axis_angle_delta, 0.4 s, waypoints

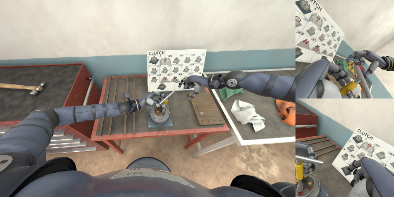R 505 -165 1017, -7 35 -93, 82 55 14, 47, tips 15 4 124, 15 89 124, 6 44 74, -10 41 66, -22 39 60. L 442 -59 998, -26 -96 0, -96 26 -1, 21, tips 15 -29 124, 24 -65 126, 6 -65 126, -10 -40 66, -21 -39 60. Base. Camera 122 6 1469, 58 5 -82, 8 -100 0

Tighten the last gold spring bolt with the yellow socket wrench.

right position: 0.0 0.0 0.0; gripper: 4.7; thumb: 0.1 0.0 0.0; index: 0.0 0.0 0.1; middle: 0.0 0.0 0.0; ring: 0.0 0.0 0.0; little: 0.0 0.0 0.0
left position: -0.1 -0.2 0.0; gripper: 0.0; thumb: 0.0 -0.7 0.0; index: 0.0 0.9 -0.1; middle: 0.0 0.8 -0.1; ring: 0.0 0.0 0.0; little: 0.1 0.0 -0.1
base: 0.0 0.0 0.0
